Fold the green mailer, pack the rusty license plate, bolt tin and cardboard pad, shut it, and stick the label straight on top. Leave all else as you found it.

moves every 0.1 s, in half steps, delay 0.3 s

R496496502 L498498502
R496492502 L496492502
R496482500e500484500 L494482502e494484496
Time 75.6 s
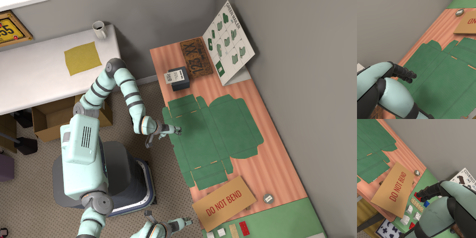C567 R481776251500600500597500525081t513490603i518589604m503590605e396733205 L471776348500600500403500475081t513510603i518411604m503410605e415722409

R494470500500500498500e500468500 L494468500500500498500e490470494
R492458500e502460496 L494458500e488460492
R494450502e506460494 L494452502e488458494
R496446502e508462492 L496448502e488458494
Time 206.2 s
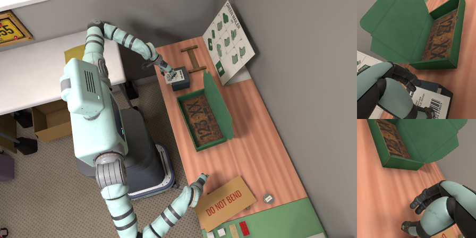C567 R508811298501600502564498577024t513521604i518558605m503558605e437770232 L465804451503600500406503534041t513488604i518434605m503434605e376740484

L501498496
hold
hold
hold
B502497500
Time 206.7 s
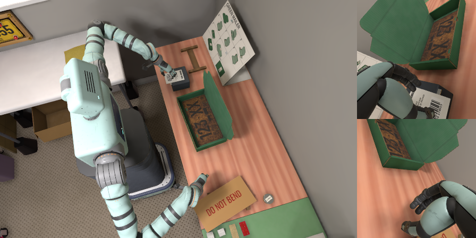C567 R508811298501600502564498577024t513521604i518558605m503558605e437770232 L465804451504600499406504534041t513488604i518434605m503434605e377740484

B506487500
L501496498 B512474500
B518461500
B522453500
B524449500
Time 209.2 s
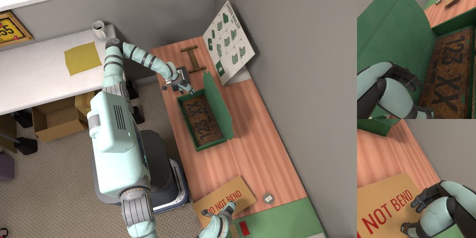C567 R540812268501600502576498565033t513517604i518563605m503563605e467773203 L492804419504600499406504534041t513488604i518434605m503434605e404740453

R602510523499530498500
R604510523501530498500
R604508523501530498500
R600508522499532498500
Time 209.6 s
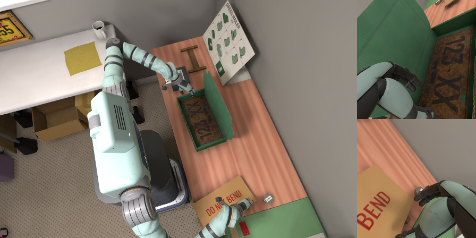C567 R557814271502600501592498538065t513501605i518578606m503578605e479782216 L493804419504600499406504534041t513488604i518434605m503434605e404740453

R586506520499538498500
R570506516499544498500
R557504512499550496500
R547502511499552496500
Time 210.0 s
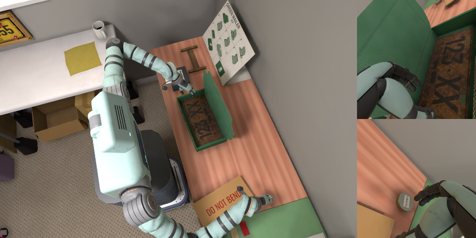C567 R583817277502600500599498512066t513500605i518579605m503578605e498782237 L493804419503600499406504534041t513488604i518434605m503434605e404740453

R527500506499534498500
hold
hold
hold
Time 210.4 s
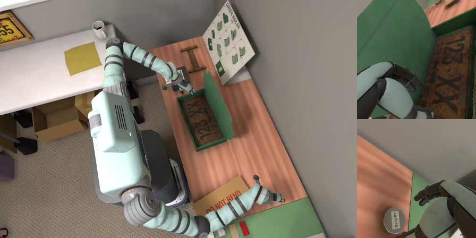C567 R595818280503600499597497477066t513500605i518579605m503578605e505781251 L493804419504600499406504534041t513488604i518434605m503434605e404740453

hold
R498498499
R498510499
R499534498
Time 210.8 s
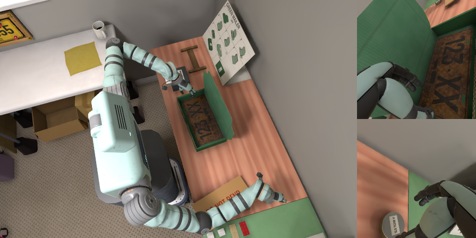C567 R595818280503600499597496475066t513500605i518579605m503578605e505781251 L493804419504600499406504534041t513488604i518434605m503434605e404740453

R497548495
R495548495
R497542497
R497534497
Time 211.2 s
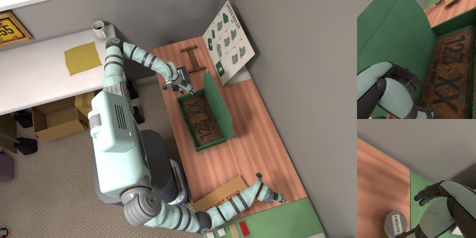C567 R595822280503600499597497475066t513500605i518579605m503578605e505781251 L493804419504600499406504534041t513488604i518434605m503434605e404740453

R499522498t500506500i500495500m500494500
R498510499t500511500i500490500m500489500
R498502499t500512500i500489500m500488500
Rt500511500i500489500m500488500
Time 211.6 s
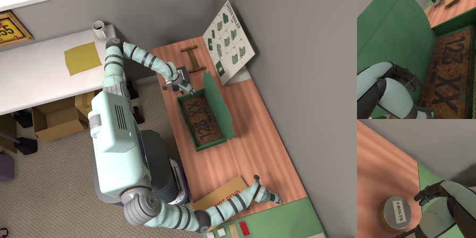C567 R595832279503600499597496475066t513500605i518579605m503578605e504782253 L493804419504600499406504534041t513488604i518434605m503434605e404740453

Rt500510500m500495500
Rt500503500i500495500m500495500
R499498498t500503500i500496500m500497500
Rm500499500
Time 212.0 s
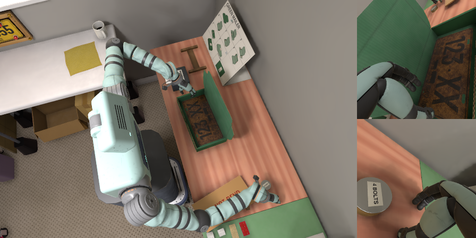C567 R595834280503600499597496475043t513511605i518567606m503566605e504782253 L493804419504600499406504534041t513488604i518434605m503434605e404740453

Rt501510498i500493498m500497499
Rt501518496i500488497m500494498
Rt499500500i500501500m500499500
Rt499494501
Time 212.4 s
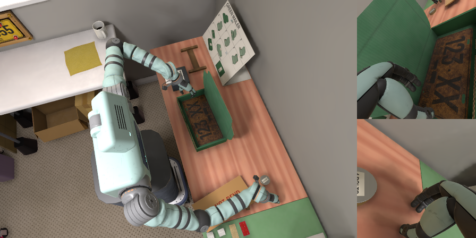C567 R595834280503600499597496475032t513516605i518561606m503562605e504782253 L493804419504600499406504534041t513488604i518434605m503434605e404740453

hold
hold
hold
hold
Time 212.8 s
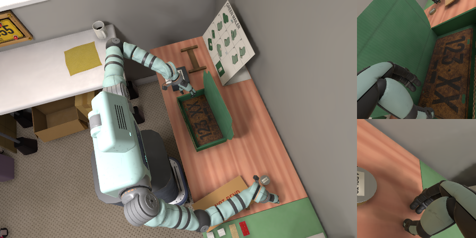C567 R595834279503600499597496475024t513522604i518558605m503559605e504782253 L493804419504600499406504534041t513488604i518434605m503434605e404740453

hold
R499498498
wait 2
R498474501t500494500i500506500m500506500
R499454512t501486500i500511500m500512500
R496464536t500483500i500516500m500516500
R496480559t500487500i500513500m500513500
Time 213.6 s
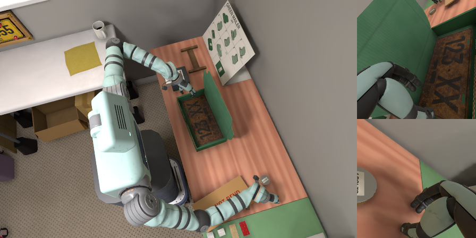C567 R595833279503600499597497475030t512518604i518561605m503560605e504782253 L493804419504600499406504534041t513488604i518434605m503434605e404740453

R497488570m500508500
R496490572
R495490563e513488541
R495494548
